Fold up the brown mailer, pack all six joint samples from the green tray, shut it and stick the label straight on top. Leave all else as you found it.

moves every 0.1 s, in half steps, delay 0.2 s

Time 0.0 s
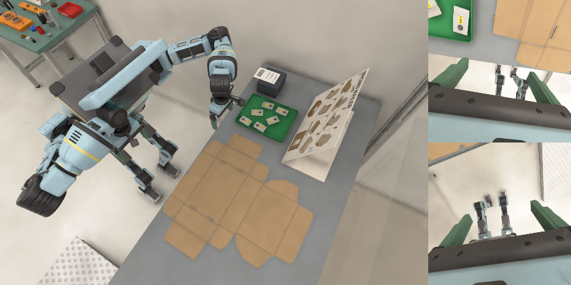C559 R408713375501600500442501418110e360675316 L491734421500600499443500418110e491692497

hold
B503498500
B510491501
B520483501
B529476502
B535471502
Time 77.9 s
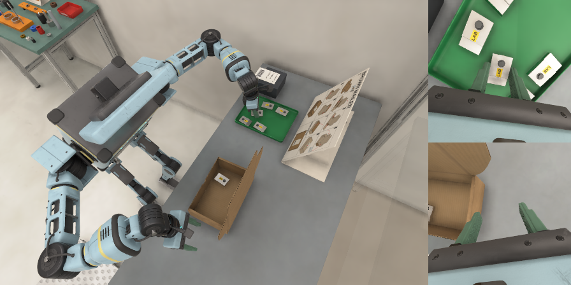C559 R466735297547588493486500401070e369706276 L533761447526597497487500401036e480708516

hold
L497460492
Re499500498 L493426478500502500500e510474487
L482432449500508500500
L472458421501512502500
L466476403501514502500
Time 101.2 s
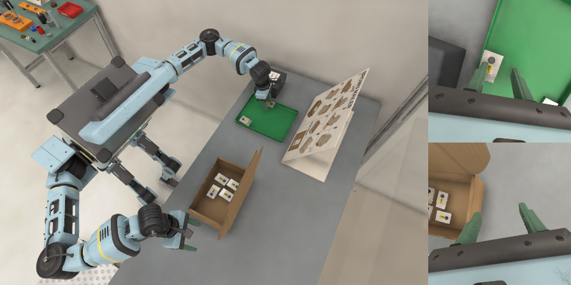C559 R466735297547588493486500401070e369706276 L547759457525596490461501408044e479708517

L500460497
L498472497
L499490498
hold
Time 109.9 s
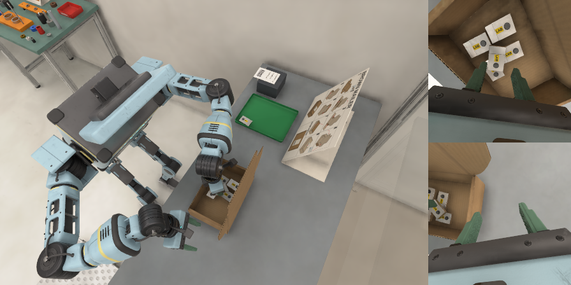C559 R466735297547588493486500401070e369706276 L486749347510599503529500404046e490695421

L500526500
L500512500
hold
hold
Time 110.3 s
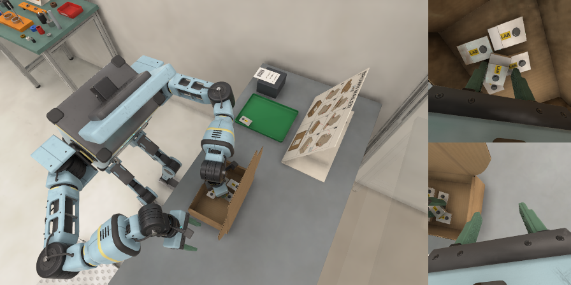C559 R466735297547588493486500401070e369705276 L487759348509599504538501407046e491700422

L500502500500500500460
L500502500500500500460
L500502500500500500460
hold
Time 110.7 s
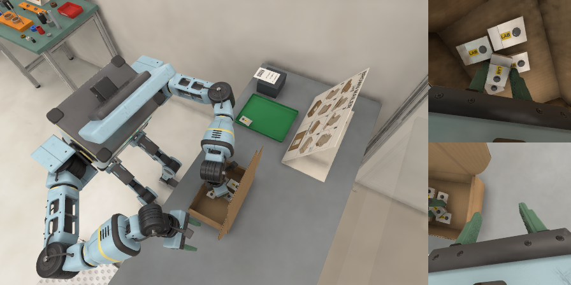C559 R466735297547588493486500401070e369705276 L487760348510599504538500407036e491700422

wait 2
L495482496500508500500
L488468491500518500500
L482472483499528498500
L479490478500534497500
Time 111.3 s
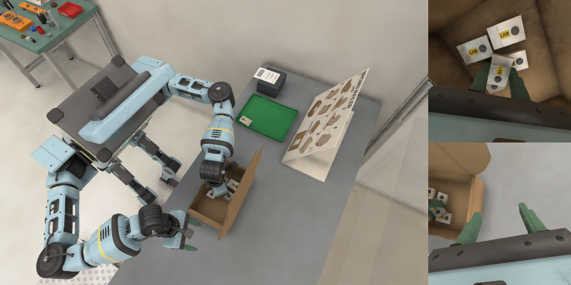C559 R466735297547588493486500401070e369705276 L487757347510599503534500406036e491699422

L477500475502536499500
L478502477500538500500
L478500477499538498500
L479500478499536498500e490494487
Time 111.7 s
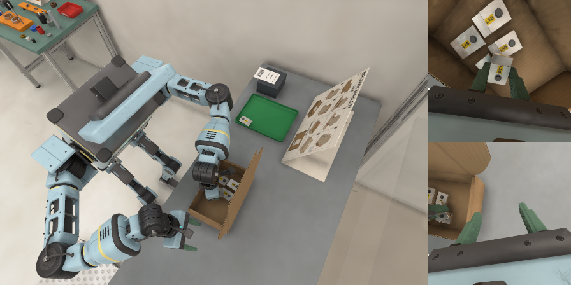C559 R466735297547588493486500401070e369705276 L482755343511599501510500400036e489698418

L478502477499536498500
L478502477499538498500
L478502477499538498500
L478502477500536500500
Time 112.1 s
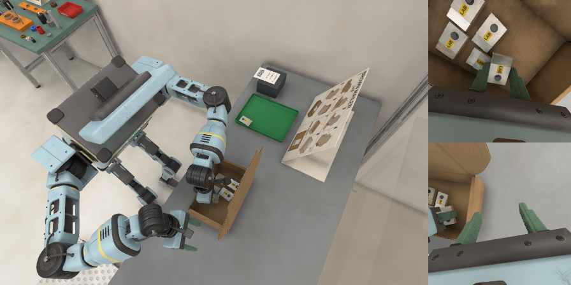C559 R466735297547588493486500401070e369706276 L477756338512599497482499402036e487698415

L480506480500532500500
L482512483499526498500
L490526490499516498500
L496534498500506500510
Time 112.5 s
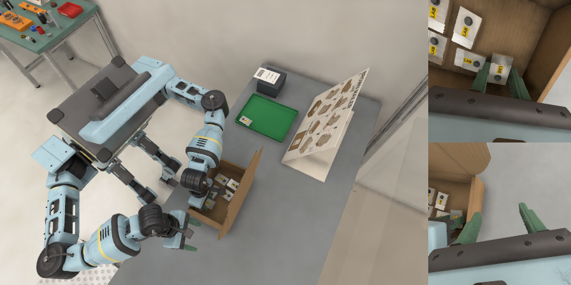C559 R466735297547588493486500401070e369705276 L473757333512599494457500410036e485700411

L500526500500500500508
L500510500500500500500
hold
hold
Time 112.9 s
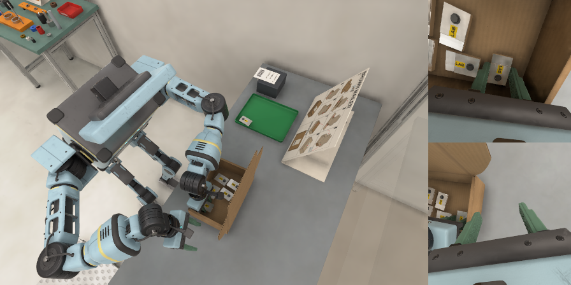C559 R466735297547588493486500401070e369705276 L472761332512599493453500412036e485702410

hold
hold
L500498500
hold
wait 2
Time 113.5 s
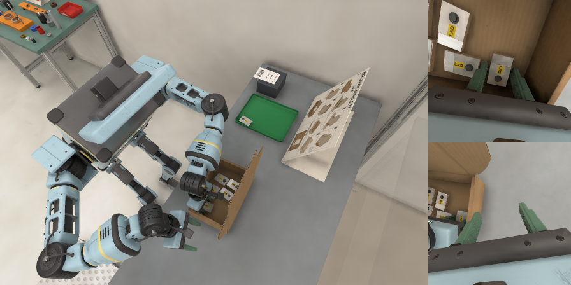C559 R466735297547588493486500401070e369705276 L472762332512599493453500412044e485703410

L502468503e498474501
L506434508
L511410522500498500500
L517410537502496499522
L531428555500492497500
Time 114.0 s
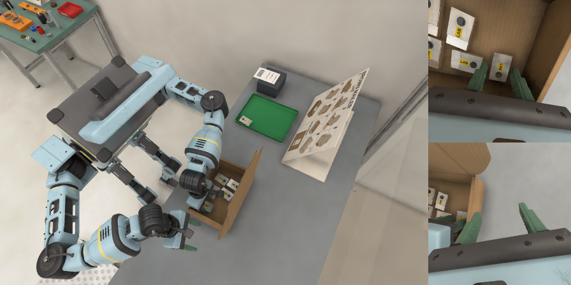C559 R466735297547588493486500401070e369705276 L473755333512599493453500412044e485698411

L538454571499484496500e530466567
L547476587499478496500
L552490596500474493500
L552500601500470493500
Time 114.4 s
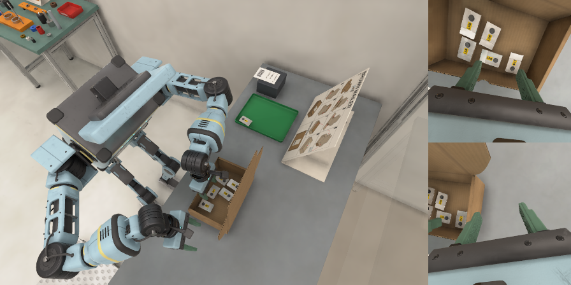C559 R466735297547588493486500401070e369705276 L478740344515599493459500409066e489690422

L553500602500470493500e527496597
L552500603500470493500e520494597
L551502602500470493500e514498596
L546506595499468496500e508502588
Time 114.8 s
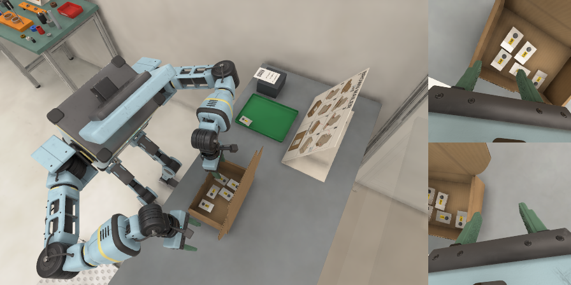C559 R466735297547588493486500401070e369705276 L490739365521598496479500402066e497689442

L543510588499466496500
L537514580500464497500
L532516576502464499500
L530520575503462500500
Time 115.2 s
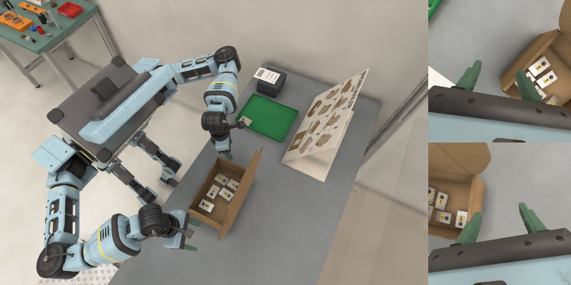C559 R466735297547588493486500401070e369706276 L500740386525597500503500400066e499689462

L529522573500462500500
L529520573500462500500e492512556
L529518573500462500500e489508558
L529520573500460500500
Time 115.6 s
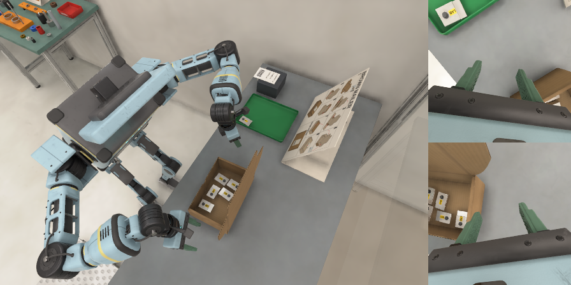C559 R466735297547588493486500401070e369705276 L505743401525597507527500404066e498693475

L528520574502460499500
L528522574503462500500
L529520573500462500500
L529520573500462500500
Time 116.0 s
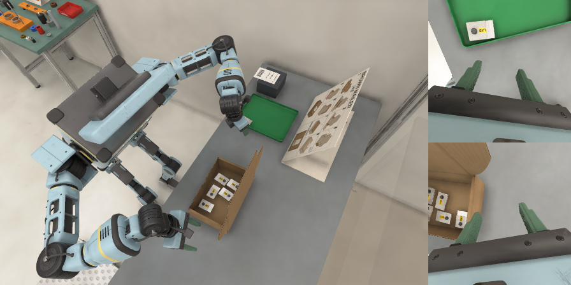C559 R466735297547588493486500401070e369705276 L512748418521597514557500418066e496696487

L526518568500464500500
L515512541500478500500
L505504514
hold
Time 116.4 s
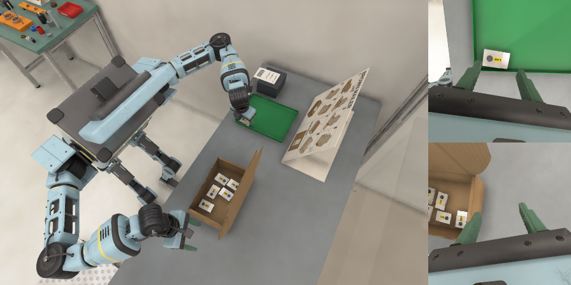C559 R466735297547588493486500401070e369705276 L518753434516597520577500436066e492701498

hold
L501504502
L501510502500502500500
L500514503
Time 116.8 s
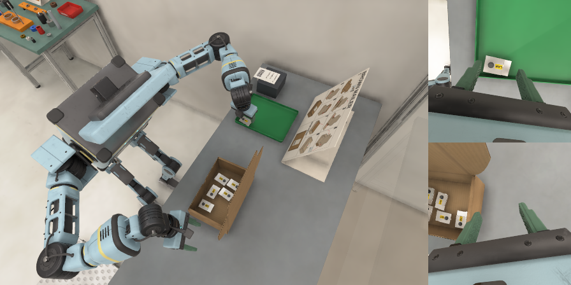C559 R466735297547588493486500401070e369705276 L519753436516597520579500439066e491701499

L500516503500502500500
L500526503e498500501
L500534500500502500500
L500526500
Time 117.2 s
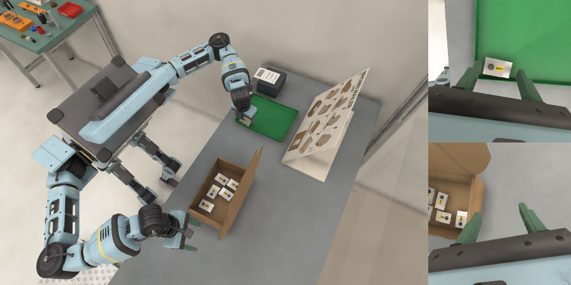C559 R466735297547588493486500401070e369705276 L519755436516597520579500438066e491702500

L500512500
hold
hold
L500500500500500500460
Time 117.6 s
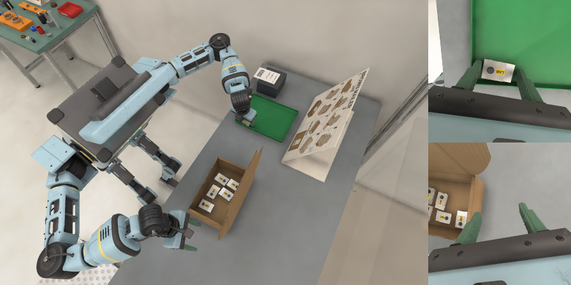C559 R466735297547588493486500401070e369705276 L519761436516597520578500437066e491703500

L498500501500500500460
L498500501500500500460
L498500501500500500490
L500500500500500500490
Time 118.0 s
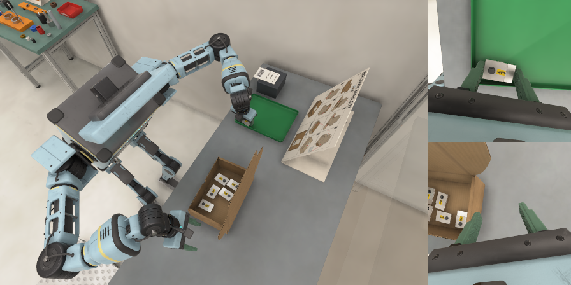C559 R466735297547588493486500401070e369705276 L519761437516597520578500437056e491703500

L500500500500500500490
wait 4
L498460491500504500500
L496426481500510500500
L491432457500520500500
L486460438500528500500
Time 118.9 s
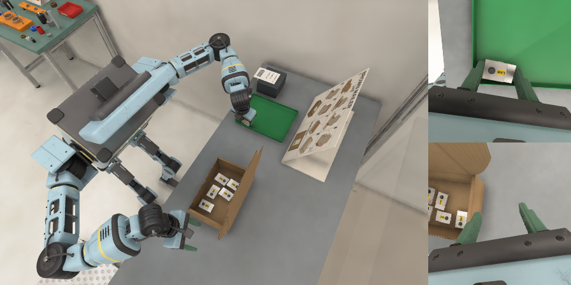C559 R466735297547588493486500401070e369705276 L519758436516597520577500437055e491702500

L485476426502534499500e521478445
L482480422500538500500e519476441
L480480420500538500500e516474441
L480482420500538500500
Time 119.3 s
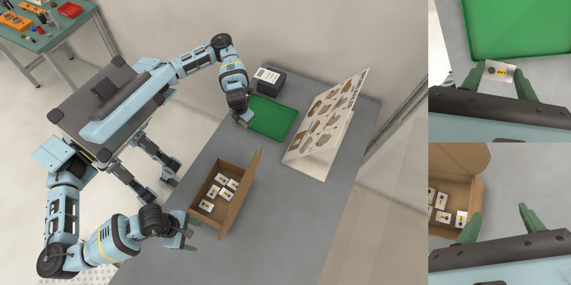C559 R466735297547588493486500401070e369705276 L516747424520597517564500423055e495697491

L482480419500538500500
L480482420498538501500
L480482420498538501500
L480482420500538500500
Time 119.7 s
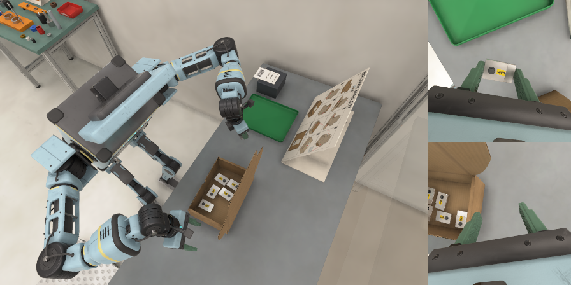C559 R466735297547588493486500401070e369705276 L512743407524597511539500408055e498693478

L479482418500538500500e501482437
L478484417500538500500
L474486412497536500500
L470490405497536500500
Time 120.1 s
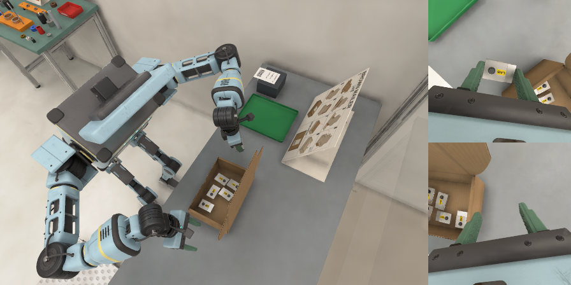C559 R466735297547588493486500401070e369705276 L508739389525597504511501401055e499690464

L465494399500536500500e488494414
L461496394500536500500e482492409
L460498393499534498500e478498409
L460500393497534500500e472500409
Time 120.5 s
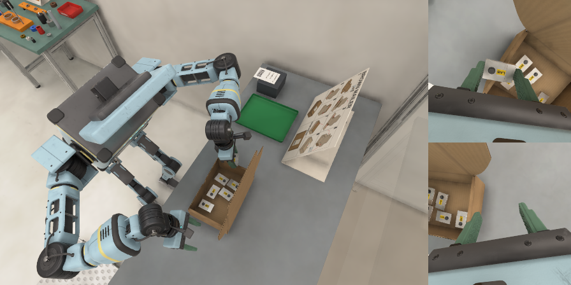C559 R466735297547588493486500401070e369705276 L502737369525597496484500401055e497688447

L463504396498534501500
L463510400500530500500
L467532415499524498500
L473556433499516498500
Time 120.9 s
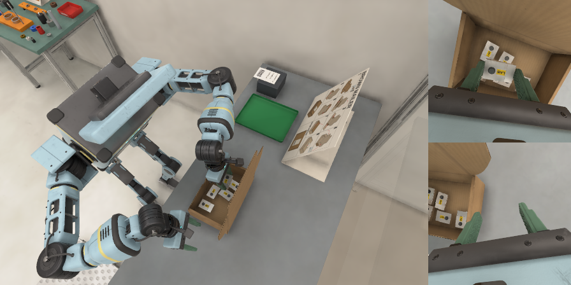C559 R466735297547588493486500401070e369705276 L493737346523597490459500409055e492688427

L480580453497508500500
L485594469e491548472
L491582484e495534484
L496558495500500500510
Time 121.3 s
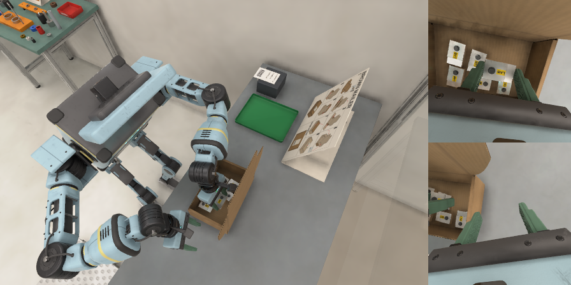C559 R466735297547588493486500401070e369705276 L487748331522597487448500415055e486696414

L499530498500500500509
hold
hold
hold
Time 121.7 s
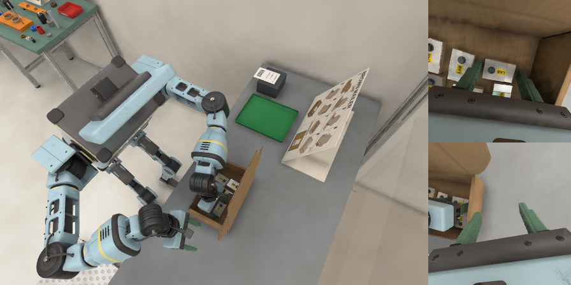C559 R466735297547588493486500401070e369705276 L486761328522597486448500415064e485702411

hold
R522476496500486500503 L502466506
R544452492501472502500 L506432511
R554444492501468502496 L514408522500502500500
R556456495501472502500 L523408535500504500508e513448538
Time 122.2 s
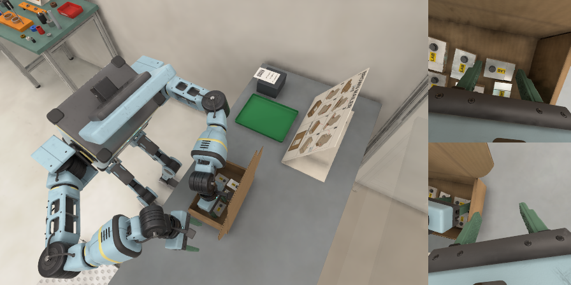C559 R469732296547588497493500400073e370705276 L486756329522596486448500415064e486701412

R574470502500480500500 L535420551499510498500
R586482508500490500500 L546438563495516496500
R559494509 L558456574494524495500
R522498503499500498500 L564464580492528493500
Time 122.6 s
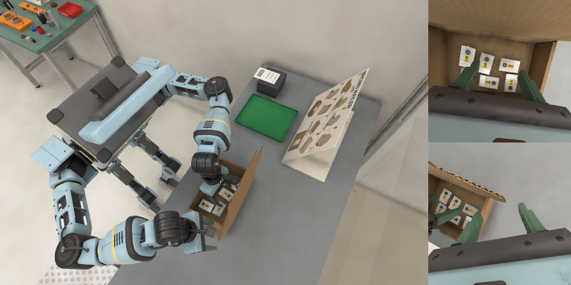C559 R483723296545589507512501401067e383701282 L491738338523596484443500418072e489691420

L562468581491530492500e533502612
L564468582490530493500e525502614
L566470583491530494500e517506610
L566470583492530493500e510512600
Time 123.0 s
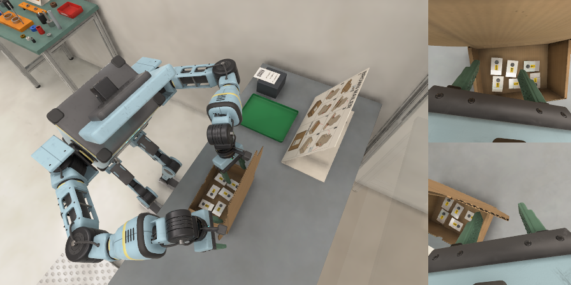C559 R488722297546589507512501401067e390700286 L505730355523593473427498431072e497690443

L563470575492528493500e504516592
L560474558492526493496e498510571
L558482507494518495500e500502513
L550492460498508497500e503502460
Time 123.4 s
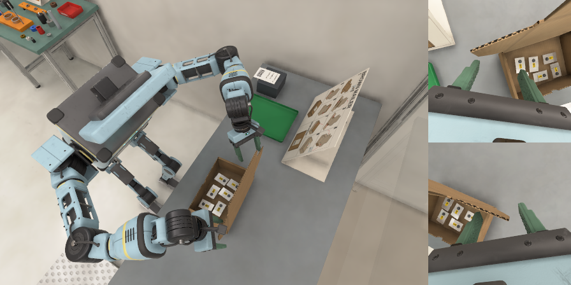C559 R488723297546589506512501401067e390700286 L519724372521590462414498449071e499692465

L529498459
L510500483500500500500
hold
hold
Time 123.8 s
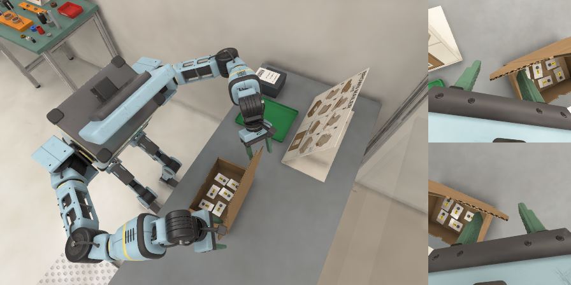C559 R488723296546589507512501401067e390700286 L527722367520589459411499454068e500693463

R505500506500500500481 L497500492500500500481
R510502513 L495500484
R513500518 L493500480
R511500514500502500496 L492500483500498500500
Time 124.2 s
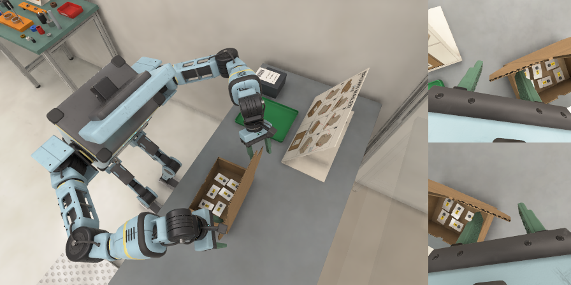C559 R489723298546589507512501401059e390700286 L527722366520589459411499454055e500693462

R503500510500514500500 L494500492500486500500
R497500510501526502500e497486500 L492500499500472500500
R494500512501532502500 L490500500502466499497
R494500512500534500500 L488500501502466499500
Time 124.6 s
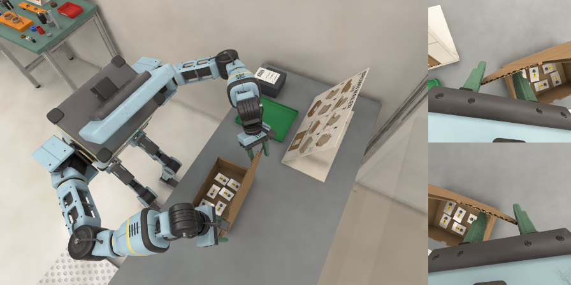C559 R490723300546589503505501400050e392699287 L526722364523589461415499448051e500692459

R494500512500534500500 L488500501500466500500
R494500512501534502500 L487500500500466500500e495482486
R495502514501534502500 L489500498500464500500e494482482
R494502515500534500484 L487500500502466499484e495484479
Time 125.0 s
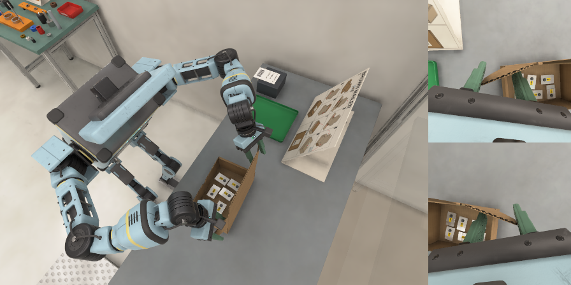C559 R488723300545589490479500402050e391697287 L524722365532589468431499428050e499690458

R492502519500528500500 L484500499502470499500e495486479
R491502522501522502471 L479502498500476500481
R486502525501514502500 L470502497500486500500
R483502528500506500490 L466500498500494500478
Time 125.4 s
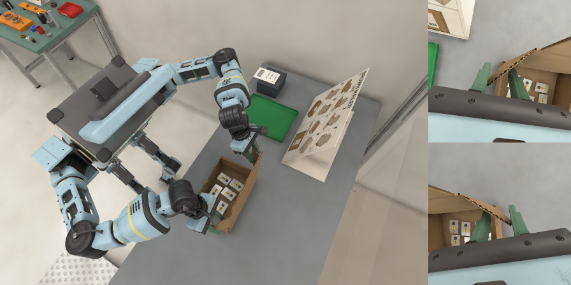C559 R486722303541589480457500410029e393694289 L521722366539589477449500414028e498686454

R484502529500502500490 L466500495
R487502527501504502491 L472500496503496500500
R495502524501508502492 L477500492503494500500
R500502520498508501494 L482500489500492500500
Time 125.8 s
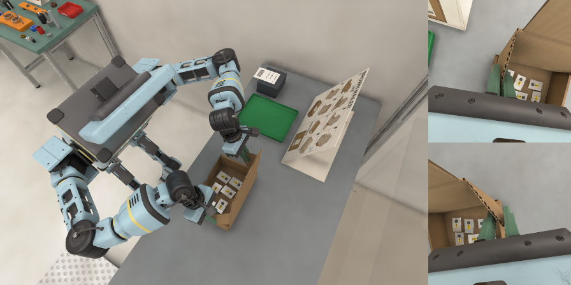C559 R484722310541589479454500411013e393694289 L514722364540589478452499412003e497685453

R502502513 L490500490
hold
hold
hold
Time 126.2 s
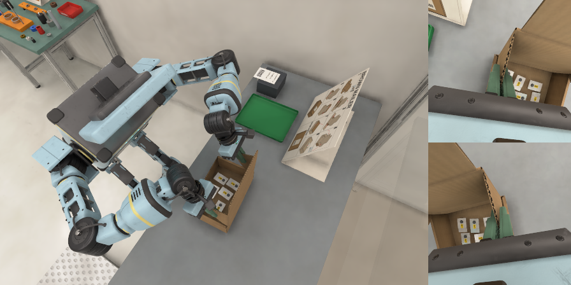C559 R483722313540589477450499413003e395693290 L512722363541589480457500410002e497684450

R491508504496500488500 L490506503494500489500
R483514510489500476500e467508475 L480512507488500477500
R478518511486500471500 L476516511486502471500e502498526
R478520511486500471500 L477516509487502472500
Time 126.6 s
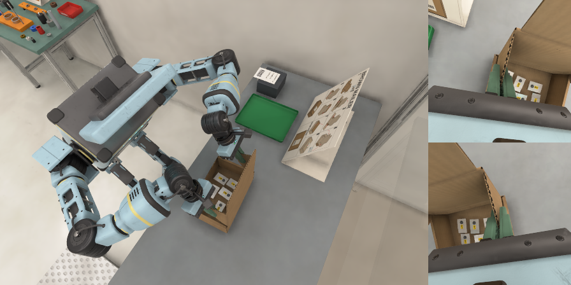C559 R482723314545586474450500413003e394694289 L510723363547585477457500410002e497684450

R482522509486500471500 L479518508487502472500
R483524510486500471500 L482520509485502474500
R484526509486500471500 L482522509485502474500
R484526509487500472500 L482522509487500472500
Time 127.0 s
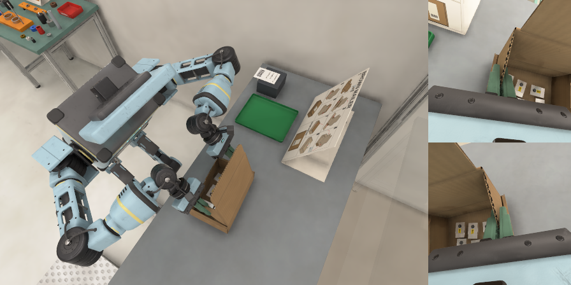C559 R478727316562570465450500413003e386697284 L506726366565569468456499410002e497685455

R486528508487500472500e488528491 L483524508485500474500e502514486
R488528507486500471500e492530493 L485524506487500475500e502512483
R488530507484500472500e498538497 L485526506487502475500
R488528507487500475500e498538497 L485524506488502477528
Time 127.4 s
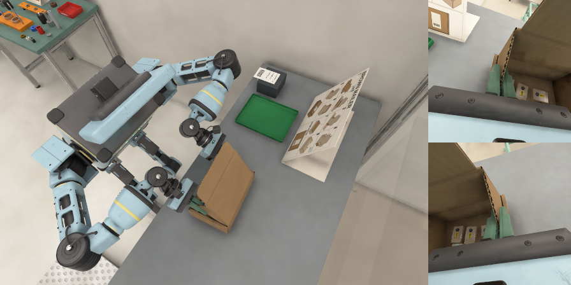C559 R475732318576550458451501413003e383703282 L502731368578549461456498410003e498688454

R492518503492500483500e500524500 L492516506492502486500
R496508501498500494495 L499506506498500497500
L503500508
L497496510502500503500
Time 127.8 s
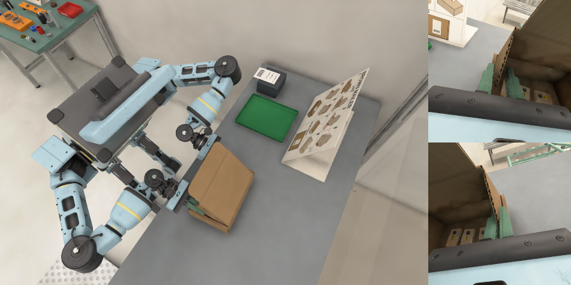C559 R473736319582534454451502413003e383709281 L500735369584533457455498411029e499692450

R500502500 L465484521508502511500
L434470532513502520470e491464504
L432458526509496526500
L450452513505490526500
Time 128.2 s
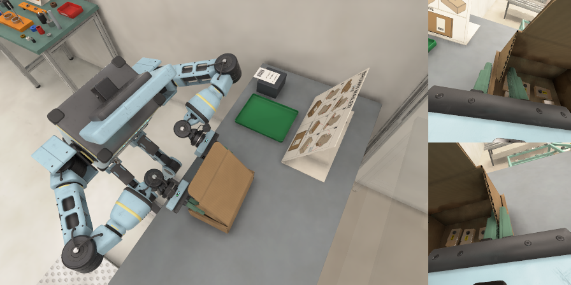C559 R473736319582534454451502413002e382709281 L495732372581540458455498411031e499691452

L466448501499484528500
L475446493496478528500
L480444490493476528500
L482444489493476528500e479454485
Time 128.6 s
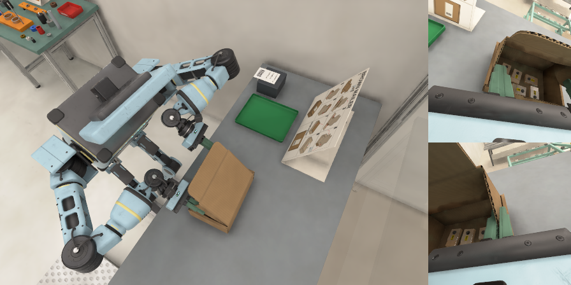C559 R473736319582534454451502413002e383709281 L485722375575556465463491407000e496684450

L482442489493476528500e474442492
L480442487493478528500e476454488
L481446484493478528500e485478479
L486448481493478528540e494504465
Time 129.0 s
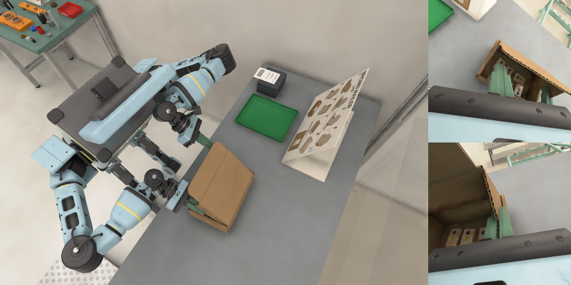C559 R473736319582534454451502413002e383709281 L481709372567569474483481403000e492675447

L489456471493478528540e497518452
L497466462494476529540e495518449
L505476449494476529540e483494458
L512484436493476528540e472472466
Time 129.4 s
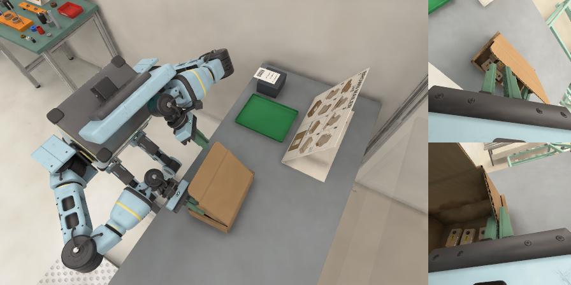C559 R473736319582534454451502413002e383709281 L478699367555581481504474403022e490674440

L516486431492476526540e468470464
L518490427492478526540e473488453
L520490426492478526536
L518492430493478525500
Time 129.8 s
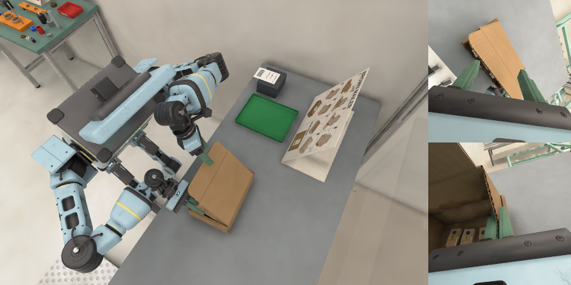C559 R473736319582534454451502413002e383709281 L480695354539591485527473408079e485671431

L509498456495486516500
L505500484
hold
hold
